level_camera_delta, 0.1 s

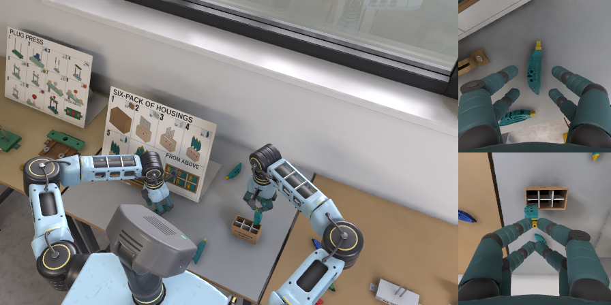R 118 1127 736, 0 100 0, -91 1 42, 3, tips 19 -9 131, 19 10 131, -19 6 130, -19 -5 130. L -215 1247 801, 0 100 0, 65 0 -76, 43, tips 19 30 130, 19 -29 131, -19 -30 131, -19 29 131. Base. Camera 1290, 2 77 64, 100 -2 0

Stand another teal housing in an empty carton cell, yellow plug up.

R498514499500500502497t500509496i500486494m500489495r500511495 L500518499499500501492t500496500i500504500m500505500r500495500 B500500500
